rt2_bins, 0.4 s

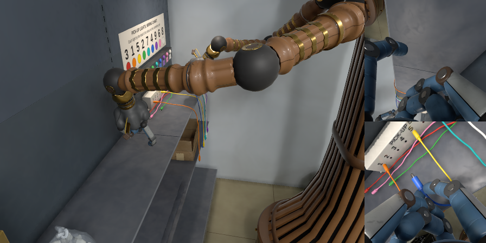R 748 -201 1095, 62 1 -78, -78 -5 -62, 0, tips 0 27 137, 8 0 177, 0 -24 93, -13 0 179. L 795 375 1104, 0 -39 -92, 52 79 -34, 0, tips 0 -28 136, 54 0 178, 0 21 87, -55 0 179. Base. Camera 399 1190 1641, 24 -84 -48, -97 -24 -5

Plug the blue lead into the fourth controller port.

0 170 124 96 127 128 126 255 128 128 128 128 128 128 128 128 128 128 128 128 128 128 128 128 128 128 255 128 128 128 128 128 128 128 128 128 128 128 128 128 128 128
